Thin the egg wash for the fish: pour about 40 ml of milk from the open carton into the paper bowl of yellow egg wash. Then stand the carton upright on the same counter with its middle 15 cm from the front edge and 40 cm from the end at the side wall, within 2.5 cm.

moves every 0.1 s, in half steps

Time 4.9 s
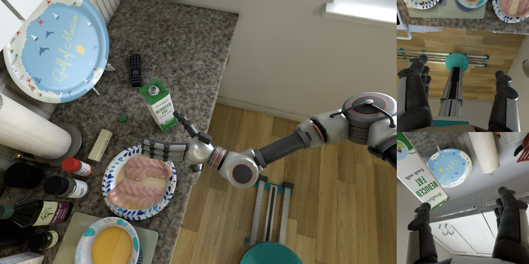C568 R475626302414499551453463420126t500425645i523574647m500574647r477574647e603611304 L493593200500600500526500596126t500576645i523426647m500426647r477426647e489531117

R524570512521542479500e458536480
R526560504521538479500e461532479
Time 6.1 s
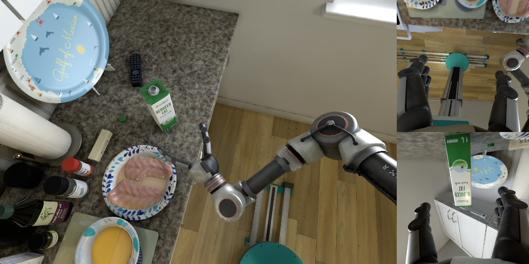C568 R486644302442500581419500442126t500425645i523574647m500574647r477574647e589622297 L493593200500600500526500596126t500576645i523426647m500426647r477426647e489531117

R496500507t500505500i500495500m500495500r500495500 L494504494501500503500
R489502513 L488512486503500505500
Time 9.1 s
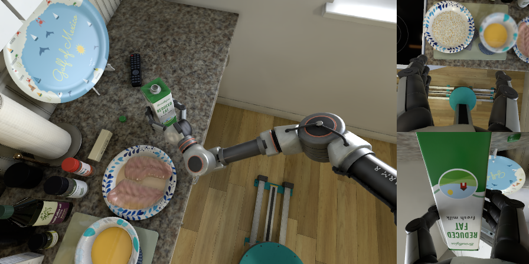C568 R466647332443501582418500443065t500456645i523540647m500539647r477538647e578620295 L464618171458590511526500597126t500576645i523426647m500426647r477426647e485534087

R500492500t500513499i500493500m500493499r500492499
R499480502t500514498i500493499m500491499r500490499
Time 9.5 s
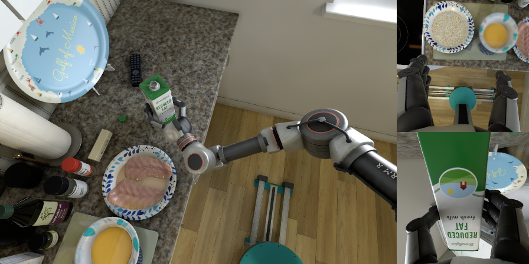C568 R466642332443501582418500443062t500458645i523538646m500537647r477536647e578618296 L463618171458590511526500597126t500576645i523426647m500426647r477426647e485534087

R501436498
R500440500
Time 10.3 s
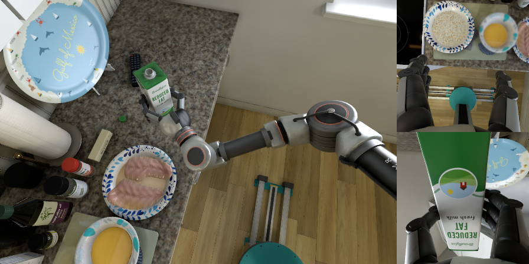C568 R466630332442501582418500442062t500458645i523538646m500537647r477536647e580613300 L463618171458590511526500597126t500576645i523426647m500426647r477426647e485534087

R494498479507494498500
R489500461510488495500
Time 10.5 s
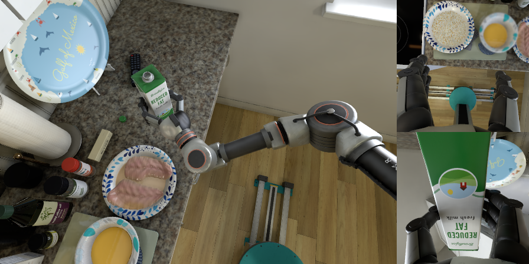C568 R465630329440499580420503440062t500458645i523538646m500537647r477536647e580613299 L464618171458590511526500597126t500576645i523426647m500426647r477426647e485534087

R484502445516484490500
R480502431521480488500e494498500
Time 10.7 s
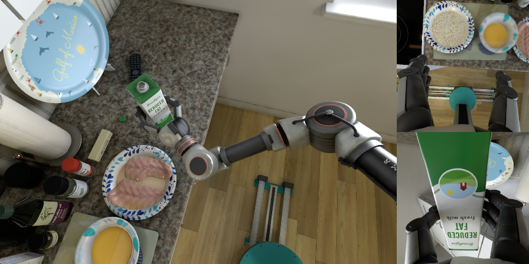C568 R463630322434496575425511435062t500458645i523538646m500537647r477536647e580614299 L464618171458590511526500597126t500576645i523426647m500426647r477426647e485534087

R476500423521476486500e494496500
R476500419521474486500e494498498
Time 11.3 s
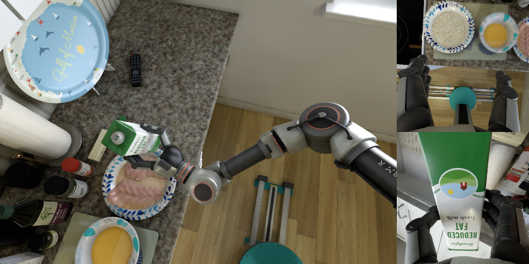C568 R454632295415493553449539423062t500458645i523538646m500537647r477536647e577613298 L463618171458590511526500597126t500576645i523426647m500426647r477426647e485534087

R475500421522474484500e486494498
R476502419523474486500e482494496
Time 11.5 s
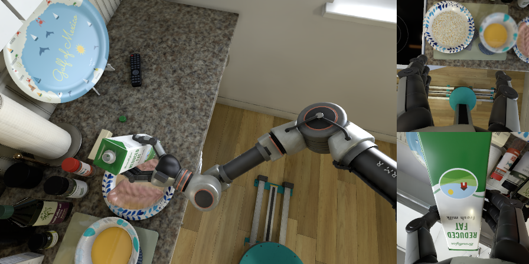C568 R451632286410494544459548423062t500458645i523538646m500537647r477536647e575613298 L463618171458590511526500597126t500576645i523426647m500426647r477426647e485534087

R476500419523476486500
R476502423524476485500
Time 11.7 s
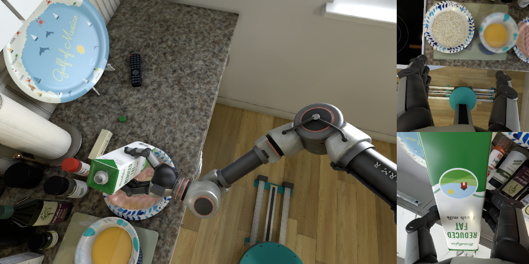C568 R448632277406496535469557424062t500458645i523538646m500537647r477536647e573612297 L464618171458590511526500597126t500576645i523426647m500426647r477426647e485534087

R477504428524478485500
R480504439525482487500
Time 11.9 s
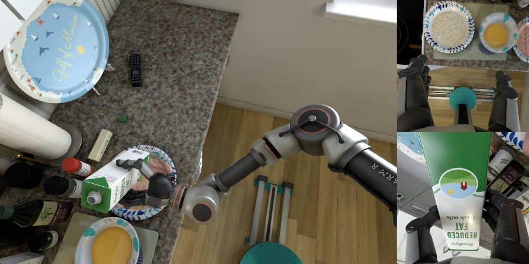C568 R445633269404498527478565428062t500458645i523538646m500537647r477536647e570612296 L463618171458590511526500597126t500576645i523426647m500426647r477426647e485534087

R485510449529488488500
R489512463530494491500
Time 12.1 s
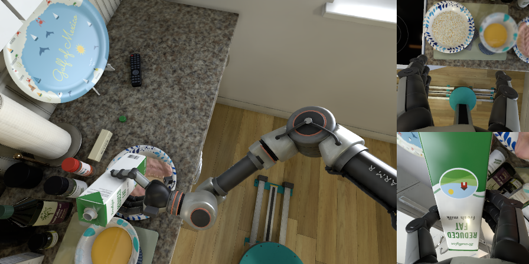C568 R444634264403499523484574435062t500458645i523538646m500537647r477536647e568612295 L464618171458590511526500597126t500576645i523426647m500426647r477426647e485534087

R491516470530498491500e476498488
R491516474532498491500e476498488
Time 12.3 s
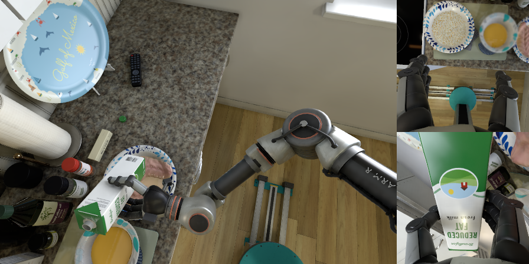C568 R443636261403500523487581443062t500458645i523539646m500537647r477536647e565612294 L463618171458590511526500597126t500576645i523426647m500426647r477426647e485534087

R493516475534500492500e477502486
R493518477534500492500e479504487
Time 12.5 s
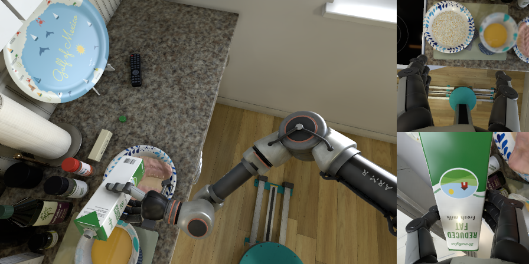C568 R442639258403500523489588454062t500458645i523539646m500537647r477536647e563612293 L463618171458590511526500597126t500576645i523426647m500426647r477426647e485534087

R493518475532500493500e478504484
R493518477532500493500
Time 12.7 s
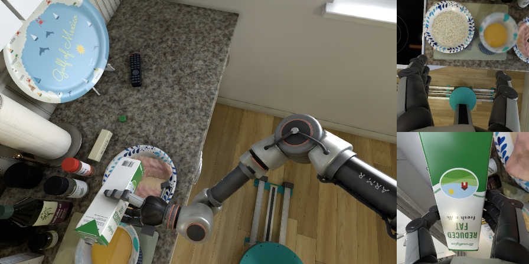C568 R441641256403499523491593465062t500458645i523539646m500537647r477536647e561613291 L463618171458590511526500597126t500576645i523426647m500426647r477426647e485534087

R493514477532500493500
R495512482530500493500
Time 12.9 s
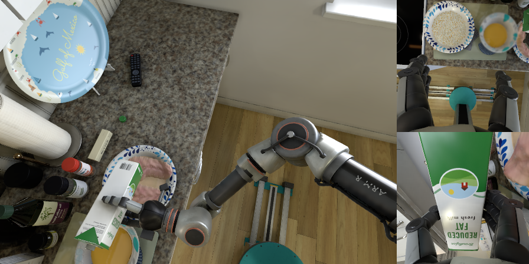C568 R440643253403499522494597476062t500458645i523539646m500537647r477536647e559614289 L463618171458590511526500597126t500576645i523426647m500426647r477426647e485534087

R496510486527500494500
R499506491523500495500
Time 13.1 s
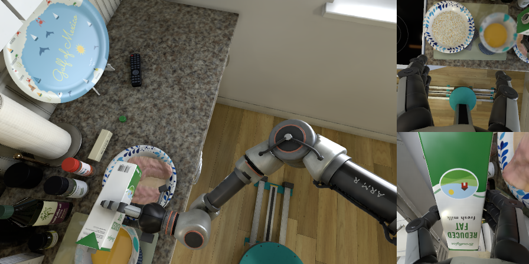C568 R440644252403499522496599486062t500458645i523539646m500537647r477537647e557614288 L463618171458590511526500597126t500576645i523426647m500426647r477426647e485534087

R499500496518500495500
R501498498514500496500
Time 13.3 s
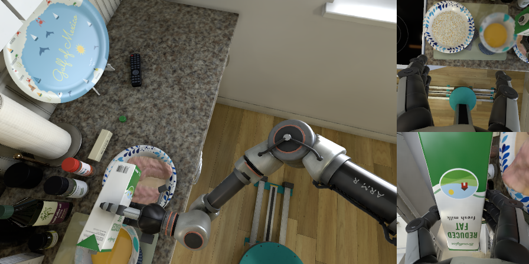C568 R440644252403500522498600492062t500458645i523539646m500537647r477537647e556613288 L463618171458590511526500597126t500576645i523426647m500426647r477426647e485534087

R501498498511500497500
R501498498509500499500
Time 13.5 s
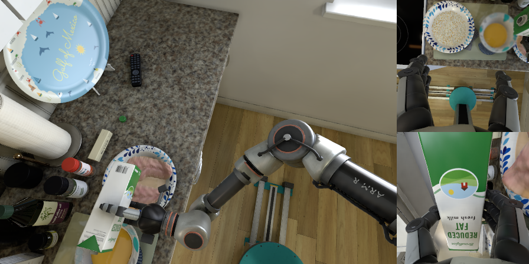C568 R440644252403500522499600495062t500458645i523539646m500537647r477537647e556613288 L463618171458590511526500597126t500576645i523426647m500426647r477426647e485534087

hold
R500498500503500499500
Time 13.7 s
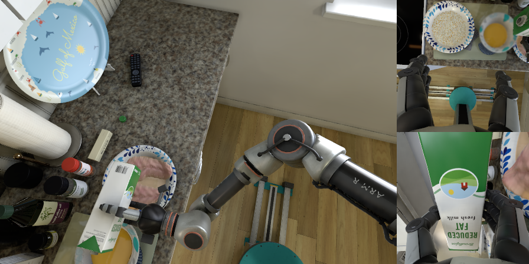C568 R440644252403500522499600496062t500458645i523539646m500537647r477537647e556613288 L463618171458590511526500597126t500576645i523426647m500426647r477426647e485534087

hold
hold
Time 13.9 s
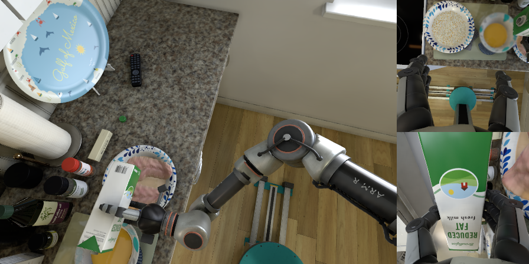C568 R440644252403500522499600497062t500458645i523539646m500537647r477537647e556613288 L463618171458590511526500597126t500576645i523426647m500426647r477426647e485534087

hold
hold
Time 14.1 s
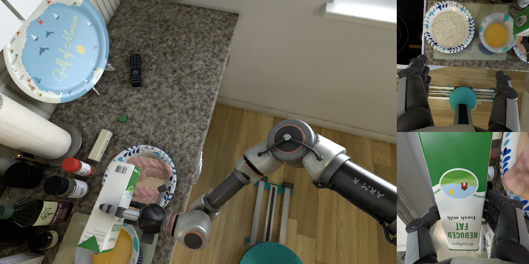C568 R440644252403500522499600497062t500458645i523539646m500537647r477537647e556613288 L463618171458590511526500597126t500576645i523426647m500426647r477426647e485534087

hold
hold
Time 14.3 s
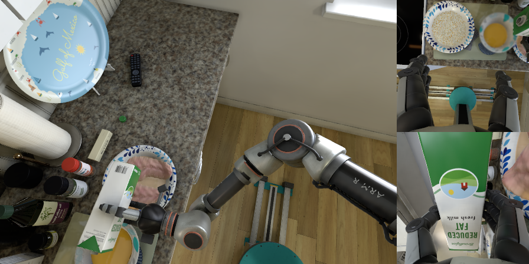C568 R440644252403500522499600497062t500458645i523539646m500538647r477537647e556613288 L463618171458590511526500597126t500576645i523426647m500426647r477426647e485534087

hold
hold
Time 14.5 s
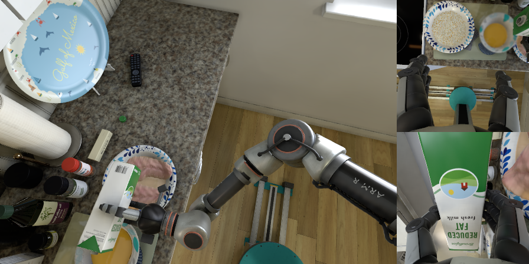C568 R440644252403500522499600497062t500458645i523539646m500538647r477537647e556613288 L463618171458590511526500597126t500576645i523426647m500426647r477426647e485534087

hold
hold
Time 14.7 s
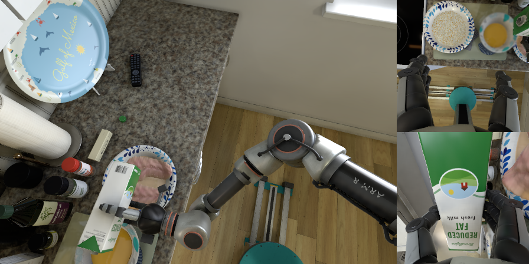C568 R440644252403500522499600497062t500458645i523539646m500538647r477537647e556613288 L463618171458590511526500597126t500576645i523426647m500426647r477426647e485534087

hold
hold
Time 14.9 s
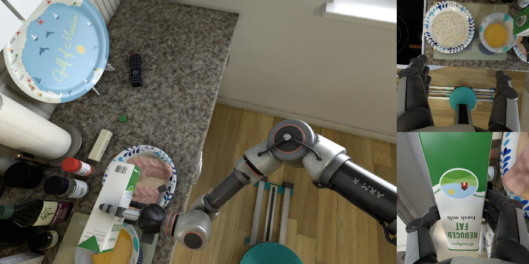C568 R440644252403500522499600497062t500458645i523539646m500538647r477537647e556613288 L463618171458590511526500597126t500576645i523426647m500426647r477426647e485534087

hold
hold
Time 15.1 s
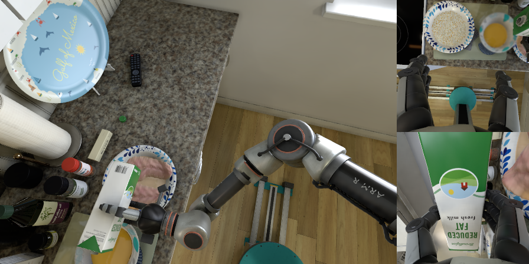C568 R440644252403500522499600497062t500458645i523539646m500538647r477537647e556613288 L463618171458590511526500597126t500576645i523426647m500426647r477426647e485534087

hold
hold
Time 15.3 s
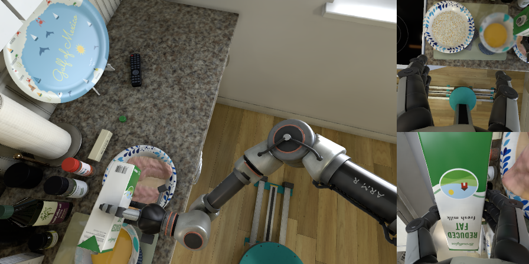C568 R440644252403500522499600497062t500458645i523539646m500538647r477537647e556613288 L463618171458590511526500597126t500576645i523426647m500426647r477426647e485534087

hold
hold
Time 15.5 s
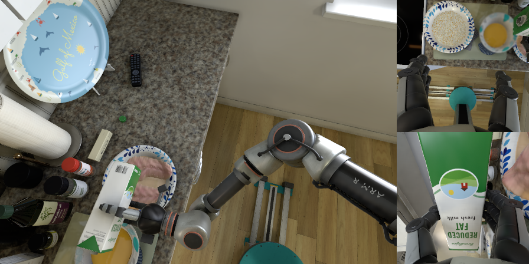C568 R440644252403500522499600497062t500458645i523539646m500538647r477537647e556613288 L463618171458590511526500597126t500576645i523426647m500426647r477426647e485534087

hold
hold
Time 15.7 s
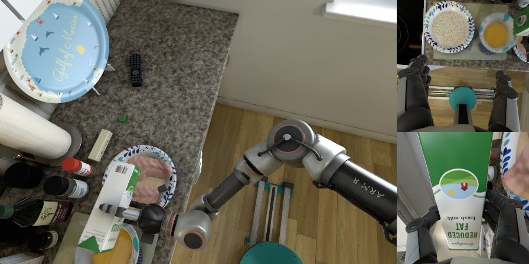C568 R440644252403500522499600497062t500458645i523539646m500538647r477537647e556613288 L463618171458590511526500597126t500576645i523426647m500426647r477426647e485534087

hold
hold
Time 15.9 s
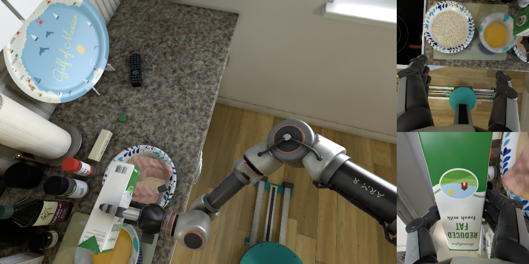C568 R440644252403500522499600497062t500458645i523539646m500538647r477537647e556613288 L463618171458590511526500597126t500576645i523426647m500426647r477426647e485534087

hold
hold
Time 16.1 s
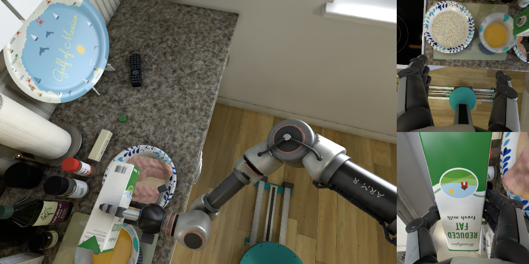C568 R440644252403500522499600497062t500458645i523539646m500538647r477537647e556613288 L463618171458590511526500597126t500576645i523426647m500426647r477426647e485534087

hold
hold
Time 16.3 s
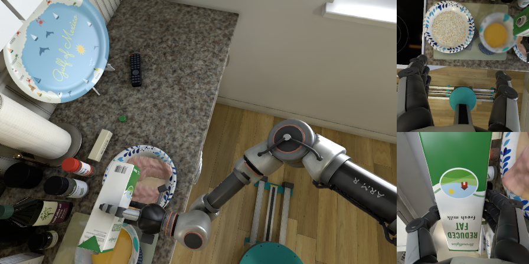C568 R440644252403500522499600497062t500458645i523539646m500538647r477537647e556613288 L463618171458590511526500597126t500576645i523426647m500426647r477426647e485534087

hold
hold
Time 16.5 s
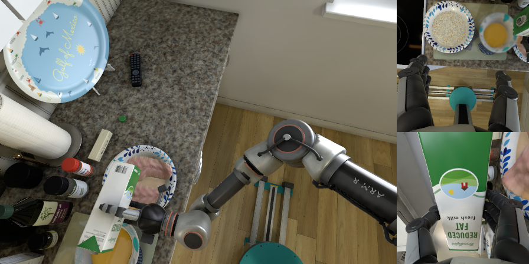C568 R440644252403500522499600497062t500458645i523539646m500538647r477537647e556613288 L463618171458590511526500597126t500576645i523426647m500426647r477426647e485534087

hold
hold
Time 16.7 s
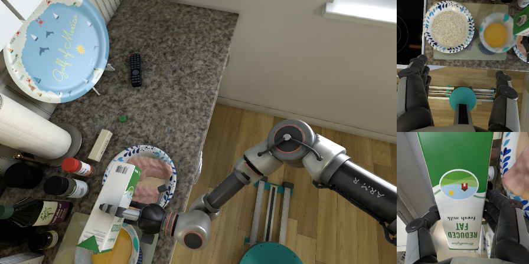C568 R440644252403500522499600497062t500458645i523539646m500538647r477537647e556613288 L463618171458590511526500597126t500576645i523426647m500426647r477426647e485534087

hold
hold
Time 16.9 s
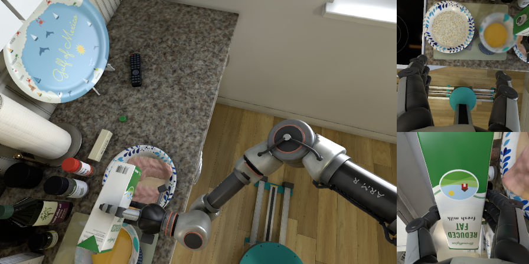C568 R440644252403500522499600497062t500458645i523539646m500538647r477537647e556613288 L463618171458590511526500597126t500576645i523426647m500426647r477426647e485534087

hold
hold
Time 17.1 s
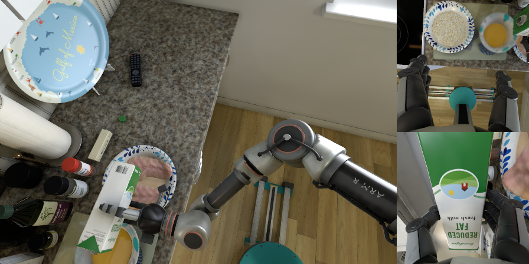C568 R440644252403500522499600497062t500458645i523539646m500538647r477537647e556613288 L463618171458590511526500597126t500576645i523426647m500426647r477426647e485534087

hold
hold
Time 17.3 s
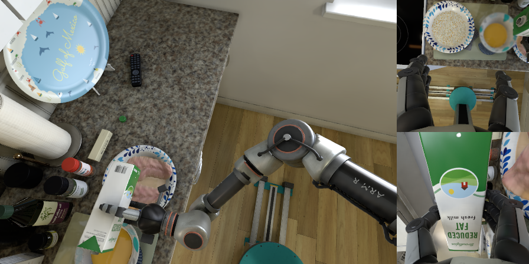C568 R440644252403500522499600497062t500458645i523539646m500538647r477537647e556613288 L463618171458590511526500597126t500576645i523426647m500426647r477426647e485534087

hold
hold
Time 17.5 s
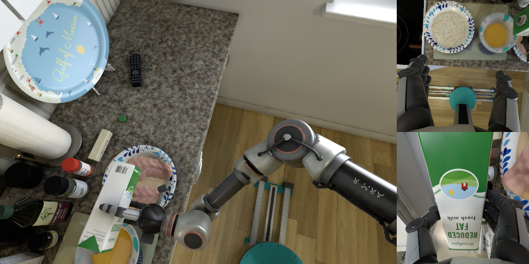C568 R440644252403500522499600497062t500458645i523539646m500538647r477537647e556613288 L463618171458590511526500597126t500576645i523426647m500426647r477426647e485534087

hold
hold
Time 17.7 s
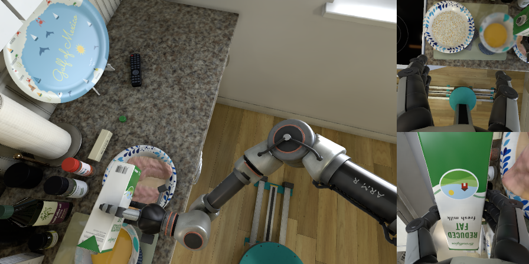C568 R440644252403500522499600497062t500458645i523539646m500538647r477537647e556613288 L463618171458590511526500597126t500576645i523426647m500426647r477426647e485534087

R501498498504500501500
R501498498506500500500
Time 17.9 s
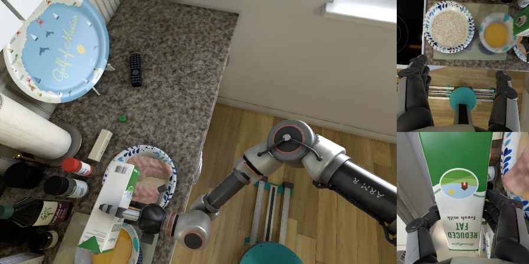C568 R440644252403499522499600498062t500458645i523539646m500538647r477537647e556613288 L463618171458590511526500597126t500576645i523426647m500426647r477426647e485534087

hold
R502498501504500499500
